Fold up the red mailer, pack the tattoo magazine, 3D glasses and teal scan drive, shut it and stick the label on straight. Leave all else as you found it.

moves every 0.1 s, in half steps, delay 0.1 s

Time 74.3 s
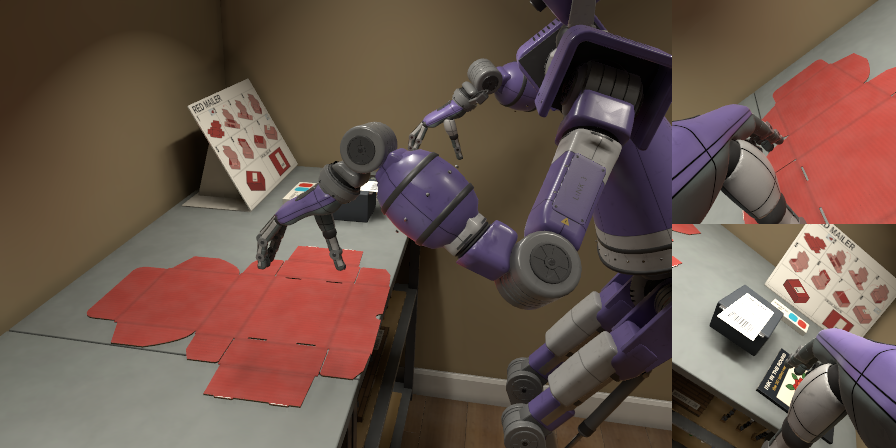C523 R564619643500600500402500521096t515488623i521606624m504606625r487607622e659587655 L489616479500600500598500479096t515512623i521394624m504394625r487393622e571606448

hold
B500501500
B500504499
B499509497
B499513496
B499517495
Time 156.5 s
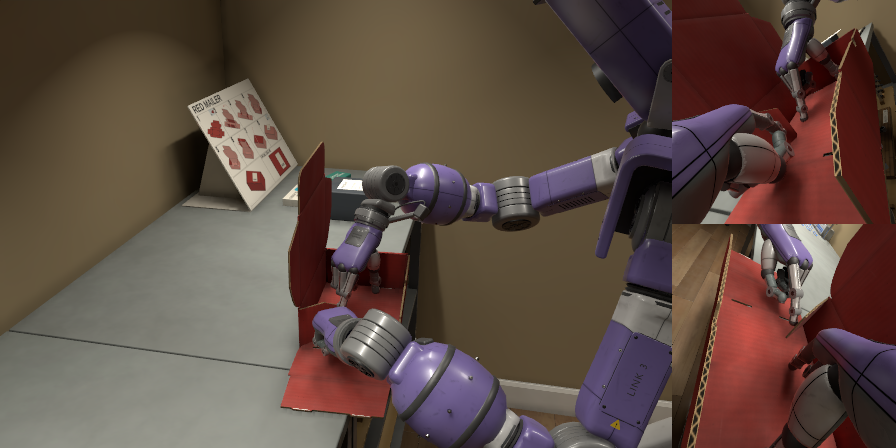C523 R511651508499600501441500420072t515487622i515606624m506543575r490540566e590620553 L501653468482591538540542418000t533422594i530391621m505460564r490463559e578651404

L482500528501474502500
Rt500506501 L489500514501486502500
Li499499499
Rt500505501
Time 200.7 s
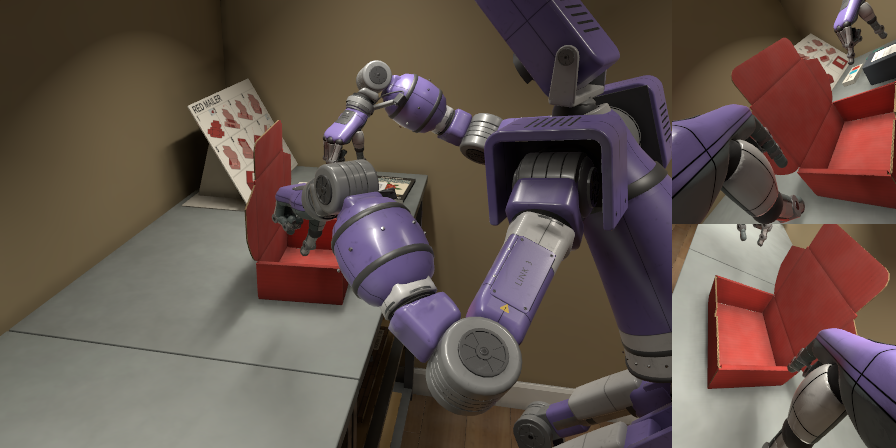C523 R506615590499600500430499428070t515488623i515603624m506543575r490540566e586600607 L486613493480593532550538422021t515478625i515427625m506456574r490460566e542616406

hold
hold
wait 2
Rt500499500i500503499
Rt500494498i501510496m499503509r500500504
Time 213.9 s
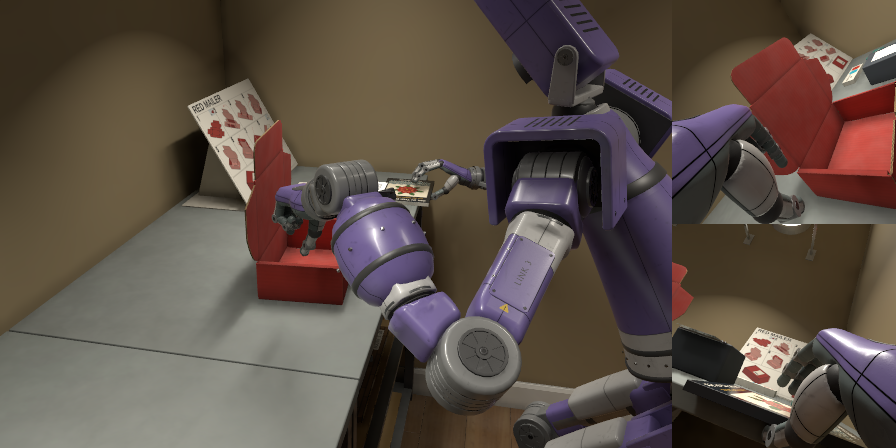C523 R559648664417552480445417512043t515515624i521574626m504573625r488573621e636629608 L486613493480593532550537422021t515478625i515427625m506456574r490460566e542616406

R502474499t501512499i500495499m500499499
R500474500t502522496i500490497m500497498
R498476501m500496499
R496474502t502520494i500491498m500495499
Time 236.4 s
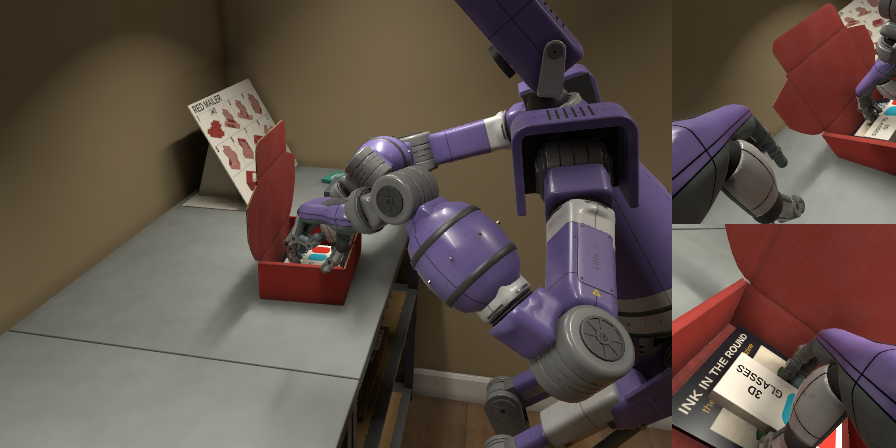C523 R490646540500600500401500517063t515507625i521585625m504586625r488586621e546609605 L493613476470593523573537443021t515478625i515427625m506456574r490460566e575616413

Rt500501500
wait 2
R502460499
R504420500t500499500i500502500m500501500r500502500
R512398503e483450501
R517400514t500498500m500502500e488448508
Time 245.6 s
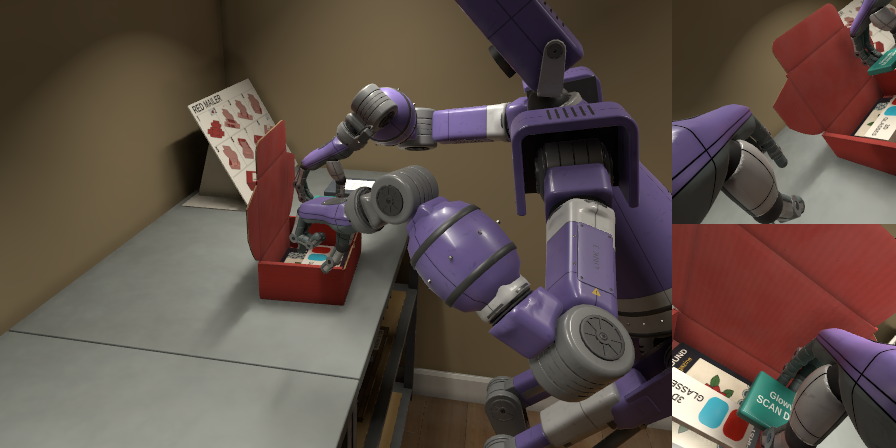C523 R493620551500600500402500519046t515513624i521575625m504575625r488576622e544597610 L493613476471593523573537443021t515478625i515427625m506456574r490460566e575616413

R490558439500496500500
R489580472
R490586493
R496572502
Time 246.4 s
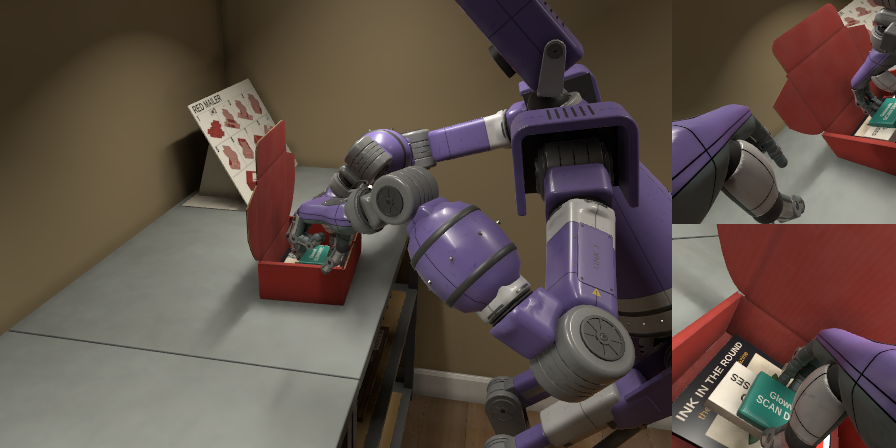C523 R490641540500600500401500517046t515513624i521575625m504575625r488575622e545607604 L493613476470593523573537443021t515478625i515427625m506456574r490460566e575616413

Rt501512499i500493499m500496499r500498500
R500502500500500500500t499500500i501500500m500500501r500501500
Rt500499500i500501500m500501500
Rt500499500i500502500m500502500r500502500
Rt500499500i500502500m500502500r500503500
Rt500498500i500503500m500503500r500503500
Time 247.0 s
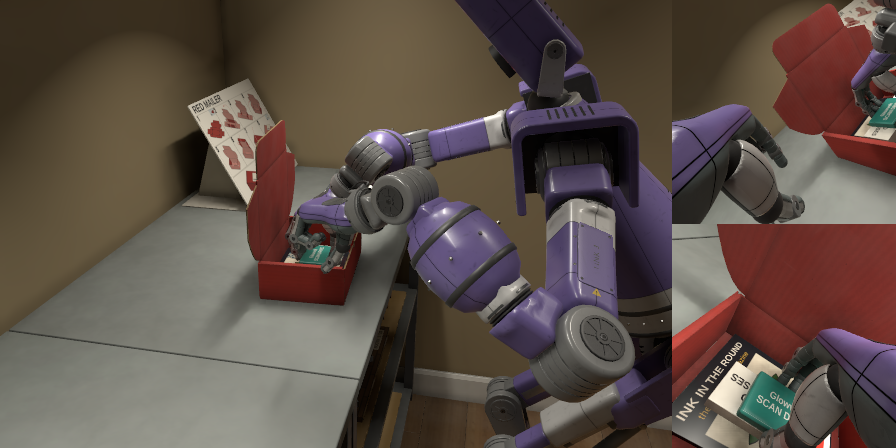C523 R490642540500600500401500517051t515511624i521577625m504577626r487577622e545607604 L493613476471593523573537443021t515478625i515427625m506456574r490460566e575616413

Rt500493500i500509500m500509500r500510500
Rt500495500m500509500
Rt500498500
hold
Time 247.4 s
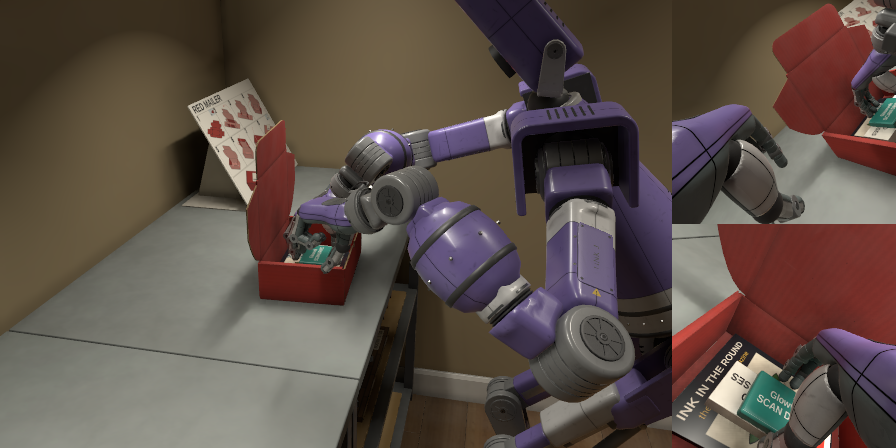C523 R490642540500600500401500517064t515506625i521585626m504585626r487586622e545607604 L493613476470593523573537443021t515478625i515427625m506456574r490460566e575616413

Rt500501500
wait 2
R503466501
R504432500t500499500i500502500m500501500r500501500
R512414497
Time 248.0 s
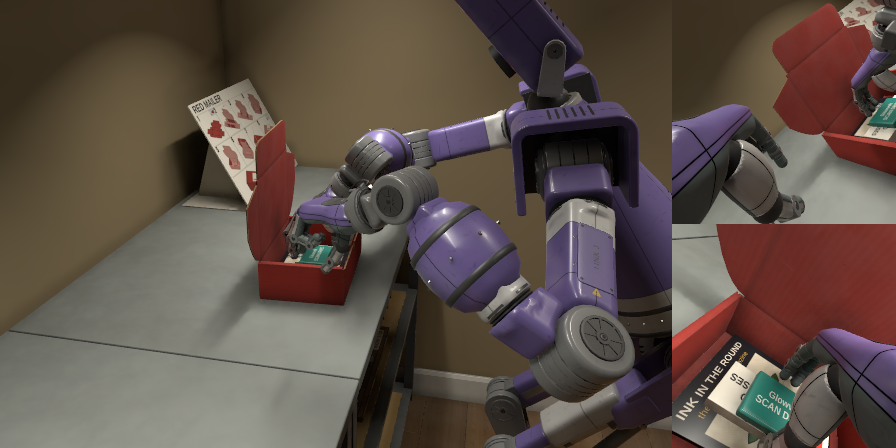C523 R490636540500600500401500517065t515507625i521586625m504587626r487587622e544604604 L493613476471593523573537443021t515478625i515427625m506456574r490460566e575616413

R526416495t500501500i499500500m500500499e485450500
R553436491t500501500m500499500e489440509
R572458489e494438516
R549482493r500499500e497462508
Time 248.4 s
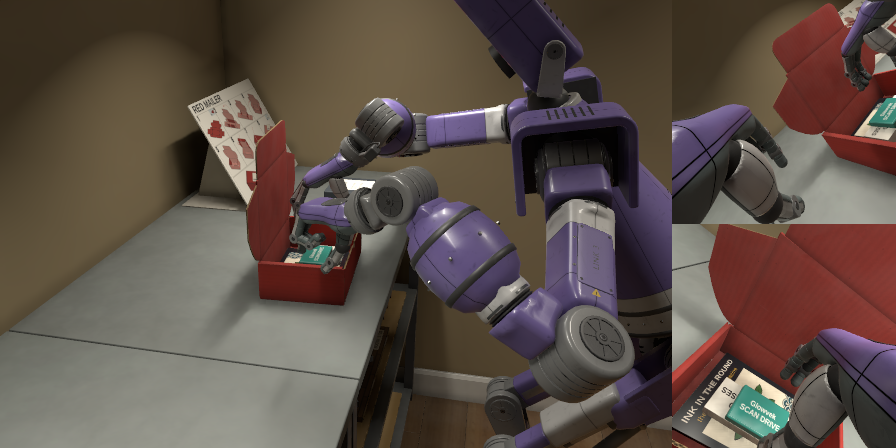C523 R499621539499600500401499517065t515507625i521587625m504587625r487588622e541592606 L493613476470593523573537443021t515478625i515427625m506456574r490460566e575616413

Re499484503
R502502499
hold
hold
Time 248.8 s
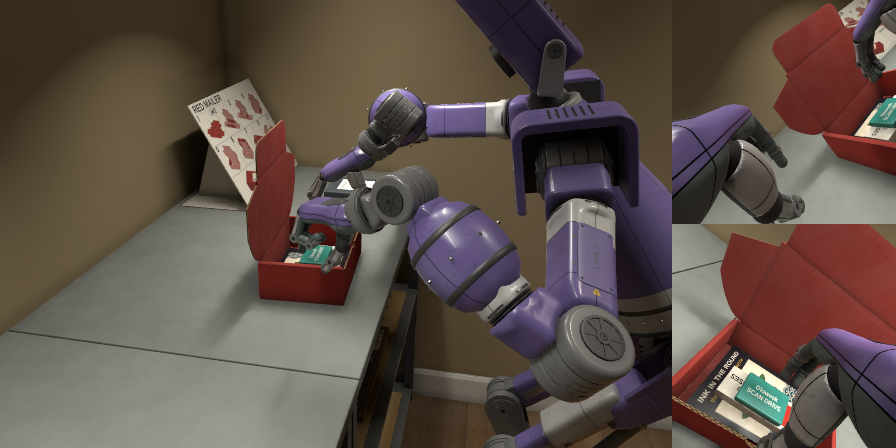C523 R503620538500600500401500517065t515507625i520587625m504587626r487587622e541590606 L493613476471593523573537443021t515478625i515427625m506456574r490460566e575616413

R500490500e501514493 L500490500e501488497
R500474500e503522483 L500474500e500470496
R500458500e507514477 L500456500e500456496
R500448500501500502500e507502477 L500446500501500502500e499446494
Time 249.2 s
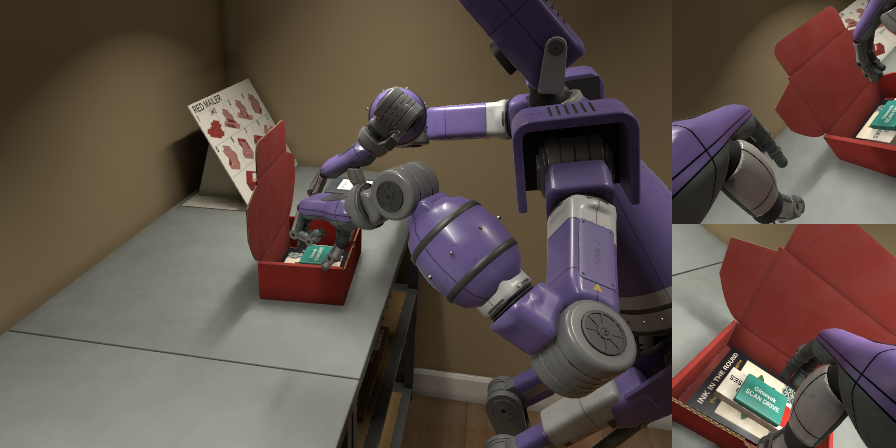C523 R503616538500600500401500517065t515507625i520587625m504587626r487587622e542593603 L493609476470593523573538443021t515478625i515427625m506456574r490460566e575611412

R499446498e506494475 L500446500e499446494
R500456500e509490481 L500456500e500452496
R500456500e510484482 L500456500e501454497
R500460500e509478487 L500458500e501454497
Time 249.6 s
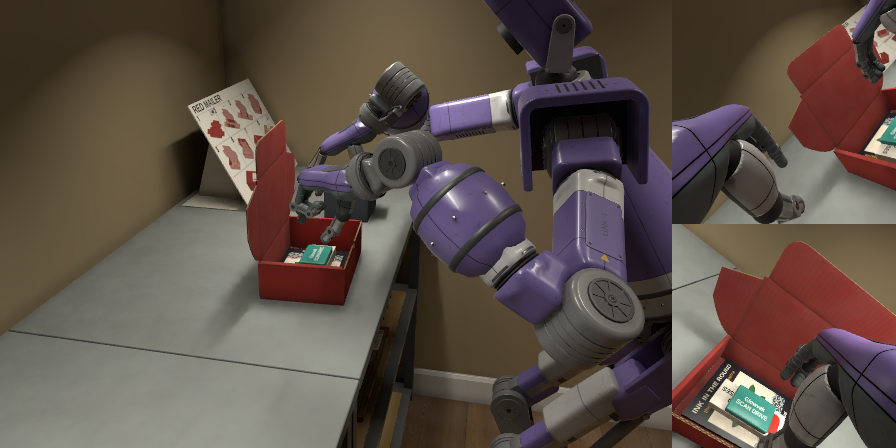C523 R503605538499600500401499517065t515507625i520587625m504587626r487587622e544591599 L493598476470592523573538443021t515478625i515427625m506456574r490460566e575600411

R499460498e510474489 L500460500e501454497
R500472500e513474494 L500472500499500498500e506460499
R500488500499500498500e513484500 Le507472501
hold
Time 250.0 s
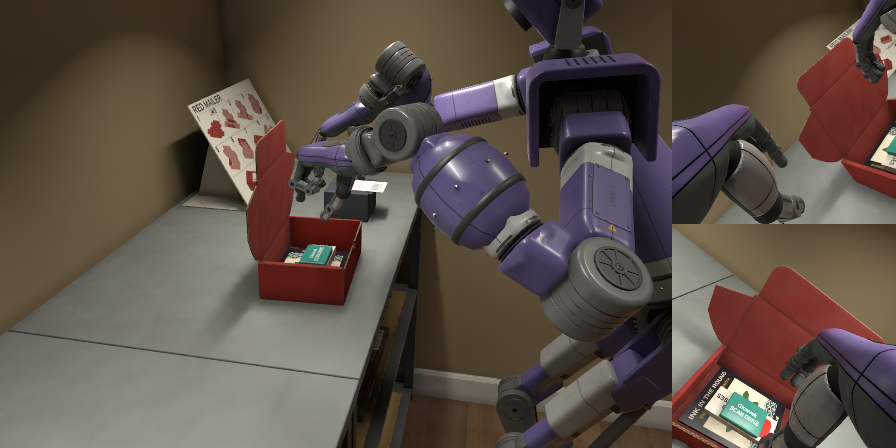C523 R503597538499600500401499517065t515507625i520587625m504587626r487587622e546586597 L493590476470593523573538443021t515478625i515427625m506456574r490460566e576591411

hold
R500500500
L500498500
hold
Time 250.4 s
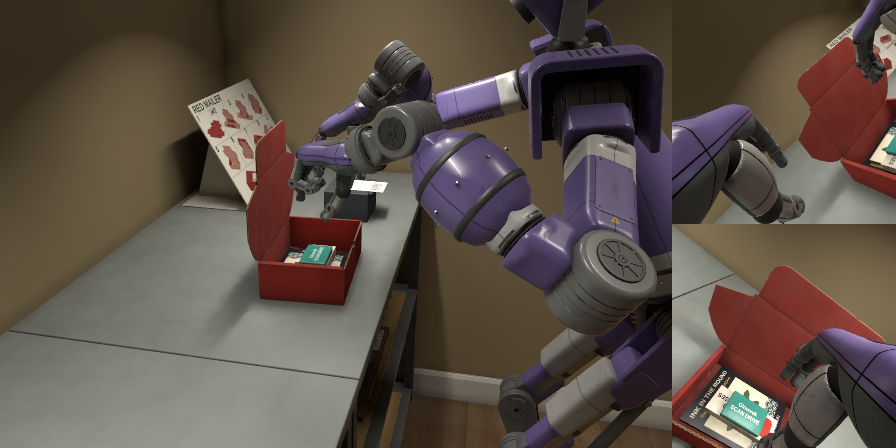C523 R503598538500600500401500517065t515507625i520587625m504587626r487587622e546586597 L493591476470593523573538443021t515478625i515427625m506456574r490460566e576591411

Rt500499500i500502500m500498499
Rt500494501i499507501m500483493r500490498
Rt500487500i497512500m501464475r501471487
Rt500485498i495511499m502463459r502457465
Rt500488498i496511498m501480463r502467452
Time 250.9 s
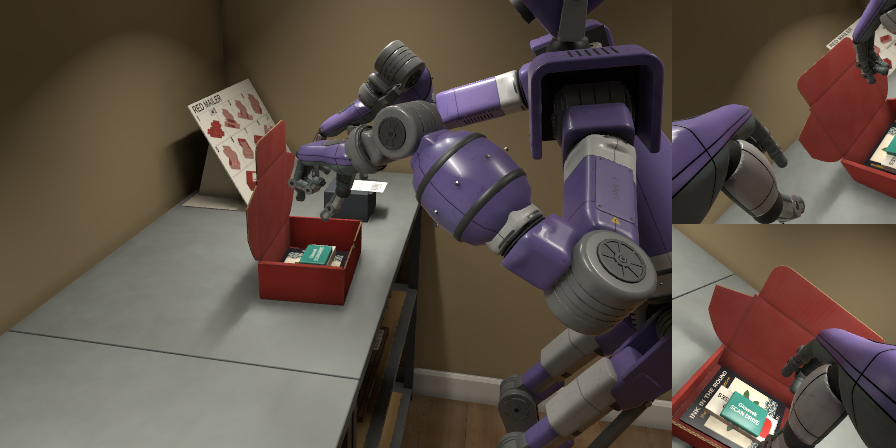C523 R503598538500600500401500517065t515497625i518597626m505557608r488564613e546586597 L493591476470593523573538443021t515478625i515427625m506456574r490460566e576591411

Rm501493480r502486462
Rm501498493r501498481
Rm500499495
hold
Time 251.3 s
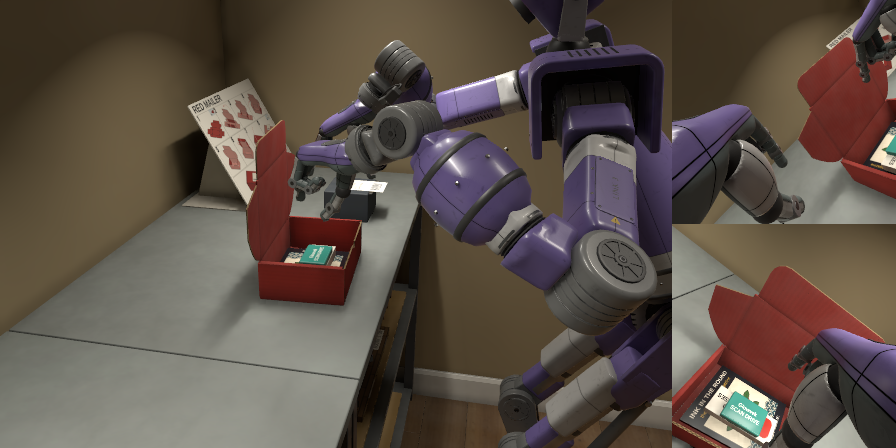C523 R503598538500600500401500517071t515488623i515605624m506543578r490540567e546586597 L493591476470593523573538443021t515478625i515427625m506456574r490460566e576591411

Rm500500497
hold
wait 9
R502498504501498502500t500502501i500498501 L500500500500502500500t500501500
R506494522502486508500e511484543 L501498502500510504500t500502500i500499500
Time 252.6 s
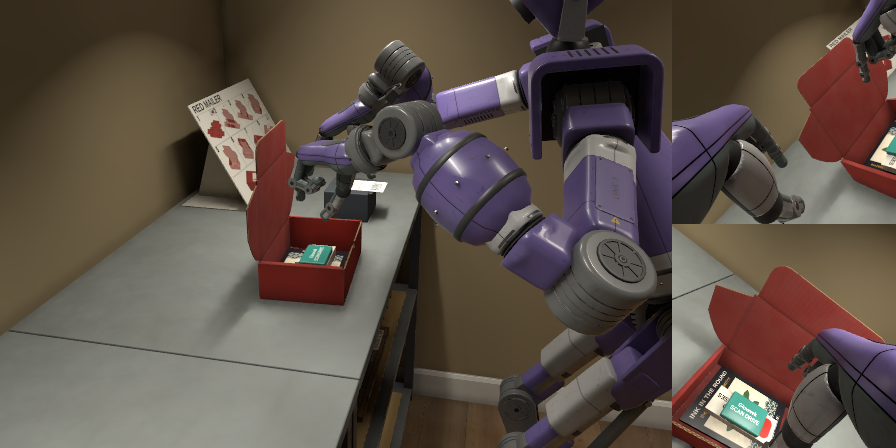C523 R503598538500600500401500517072t515488623i515605624m506543574r490540566e546586597 L493591476470593523573538443021t515478625i515427625m506456574r490460566e576591411

R509490540501472513500i500497501e525472583 L502494505500518509500t500503500i500498500
R511488552500466515500t500503501i500495502r500500499e539480594 L504494509501524511500i500498500
R512488554500466515500t500509502i500489502m500500498r500500498e548496586 L502494508500526513500t500502500i500498500
R513488551501466517500t500503501i500497501m500501500r500500499e556502580 L501496506500524513500t500502500i500498500
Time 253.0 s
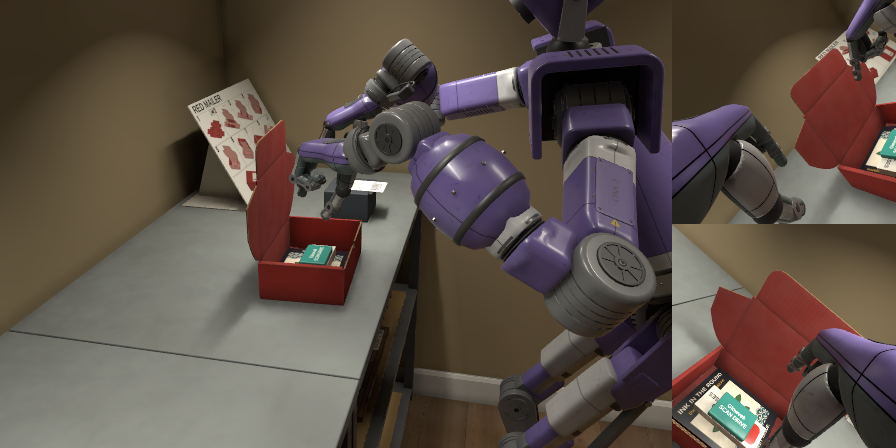C523 R504596547490600500401490497065t515491624i515600625m506543574r490540566e554582616 L494590477468591527562542433025t515481625i515425625m506456574r490460566e576593412

R512488550501466517500t500506502i500496501m500500499r500500499 L501496506501524511500t500502500i500498500
R511488552501464517500t500499499i500505498m500500501r500500501 L502496508501524511500t500502500i500498500
R511488552500466515500t500507501i500497500m500500499r500500499 L502496508499524512500t500502500i500498500
R512490554500466515500t500497499i500506498m500500501r500500501 L503496507499524512500t500503500i500498500
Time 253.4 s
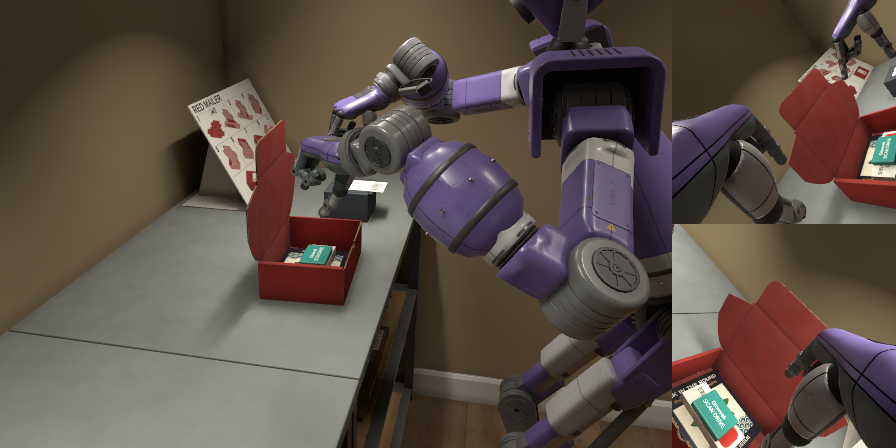C523 R506593557478597497407478471057t515497625i515594627m506544573r490540565e568583632 L494589479465588533544547424029t515483625i515423625m506456574r490460566e575595413

R511490552502466514500t500501499i500505498 L502494505501524511500i500498500
R511490552503464516500 L501494506501524511500t500503500i500497500
R511490552501464517500t500502499 L501496506501524511500
R512490554500466515500t500503500 L502496508501524513500t500503500i500498500
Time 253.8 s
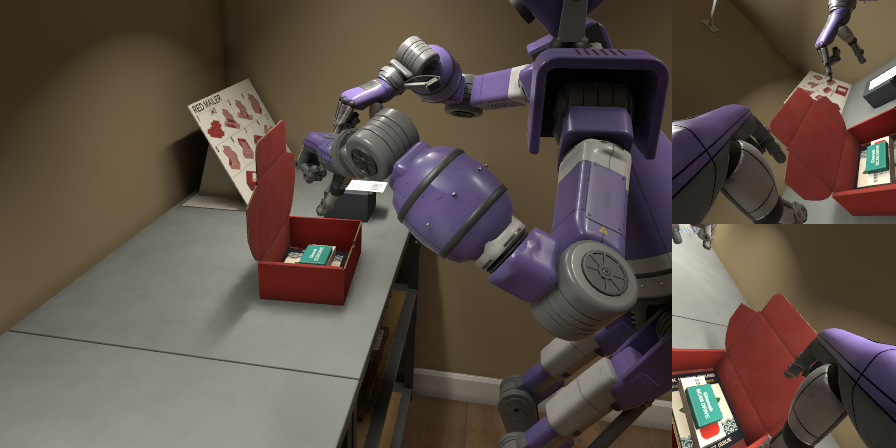C523 R509591568468594492421469448055t515499625i515593627m506544574r490540566e586580643 L494587480464585539526550417033t515486625i515420625m506456574r490460566e572596415

R511490552500466515500t500504500i500501498 L502496508499524512500i500498500
R509488553501466517500i500504499 L501496506499524512500t500502500i500498500
R507488554501466517500t500511501i500496501m500500498r500500498 L501496506501524511500t500502500i500498500
R506490552501466517500t500503500i500500499m500499500r500500501 L501496506501524511500t500502500i500497500
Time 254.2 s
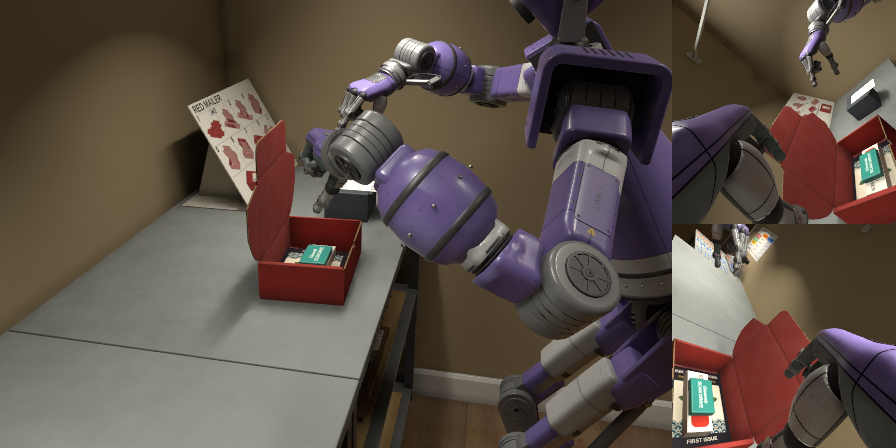C523 R510588578461591485438461432052t515502624i515595626m506544574r490540566e597577648 L494587482464582545508551414036t515489625i515418625m506456574r490460566e569597416

R505490550501466517500t500502500i500494499m500500501r500500501 L497496508499524512500t500503500
R501490546503466516500i500495498m500500501r500500501 L493496510499524512500i500498500
R492490541503464516500t500504500i500501500 L488494512501524511500t500502500i500498500
R476490529501464517500t500515499i500491501m500500497r500500498 L473494517501524511500
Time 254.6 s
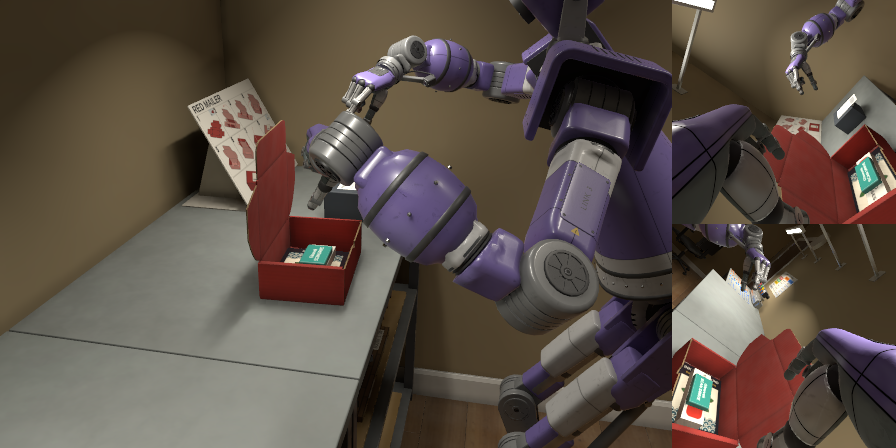C523 R511586590454585474465456417044t515507625i516589626m506543574r490540566e603577649 L494585484466578552486550415041t515492625i515415625m506456574r490460566e561597420

R459492516500464515500t500499500i500498500m500501500r500500499 L457494522499524512500
R443492504502466514500t500506499i500488499m500500499r500500499 L444492526499524512500
R429492495503466516500t500492500i500502499m500500502r500500501e400512460 L435492530500524513500
R423492491503466516500 L432492533501524513500
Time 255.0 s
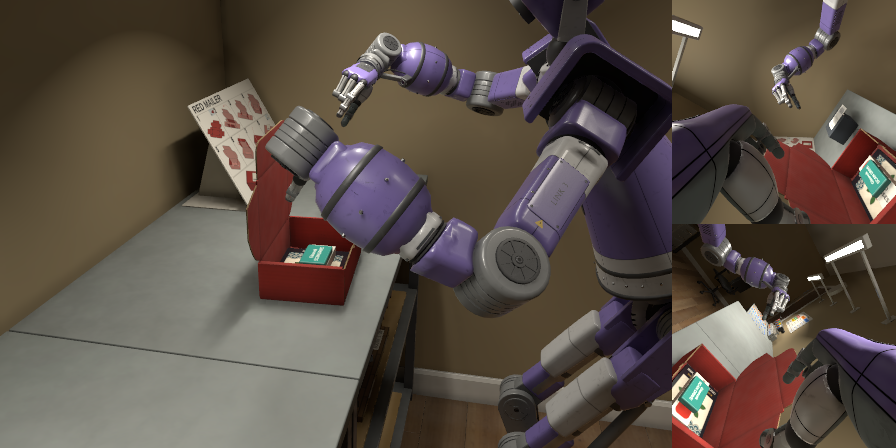C523 R501583592453579462494454412033t515514624i515581626m506544573r490540565e586583642 L484584490470576558466548419042t515492625i515414625m506456574r490460566e545594430

R424492493503466516500m500500501 L430492534499522512500
R423496491503466516500 L431494536499522512500
R425502486503468516500 L433498537500522513500
R440520475504476514500 L451518542500518509500
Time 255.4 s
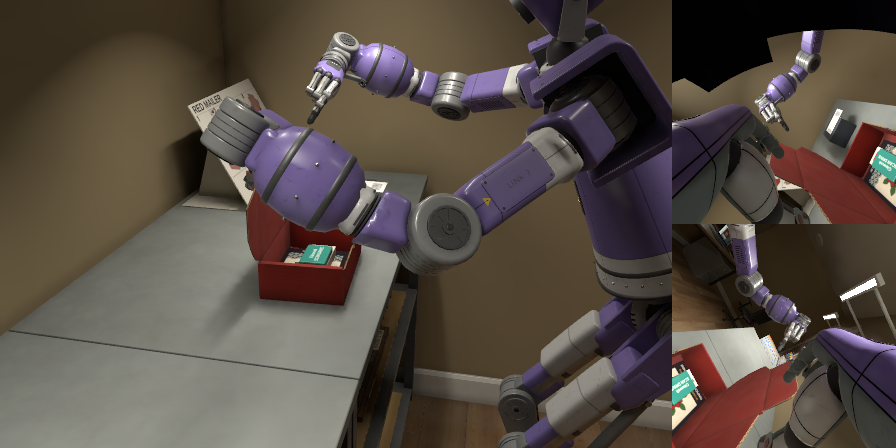C523 R487582590455575451520455413042t515507625i515586625m506544574r490540566e568580632 L471582496474573563450545426042t515492625i515414625m506456574r490460566e532588442

R456540467502484510500 L471540546499510507500
R475552465 L489552543500504504500
R485556463 L500556539
R492558464 L506558537
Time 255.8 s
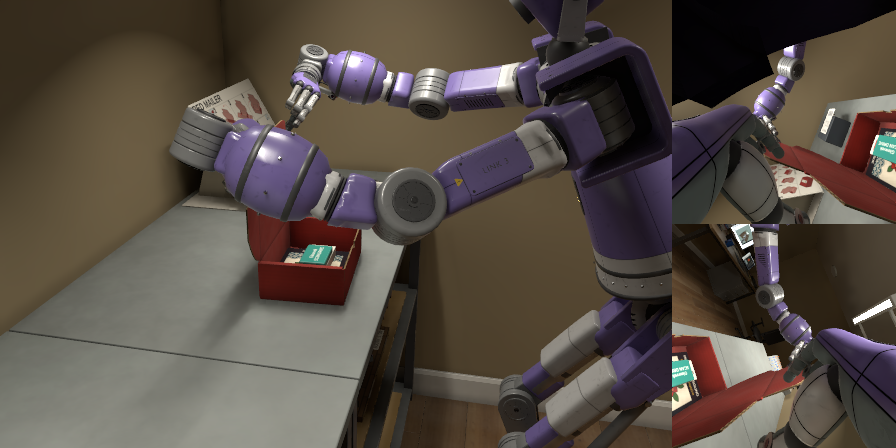C523 R477589583457572446535458416043t515507625i515586625m506544574r490540566e556578620 L464589506477572565440542432042t515492625i515414625m506456574r490460566e526585454

R494554468 L507552534
R497534479 L504532523
L501510506
hold
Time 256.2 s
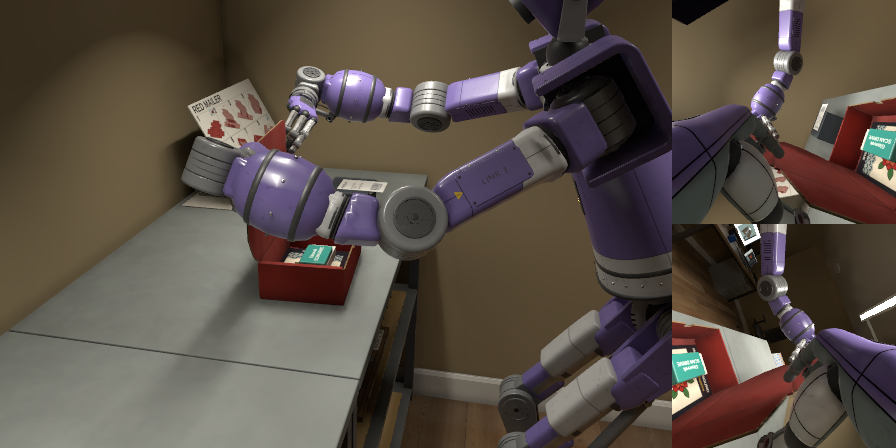C523 R476599577456572446534458416043t515507625i515586625m506544574r490540566e556584618 L465600513477572565440542432042t515492625i515414625m506456574r490460566e527591456

hold
hold
hold
R499500498498512492500t500503500i500498500e514502516 L500500500498486492500t500501500i500501500
R499498498498526486500t500509500i500492500m500500498r500500499 L501500502497474484500t500495500i500507500m500500499r500500499e520518471
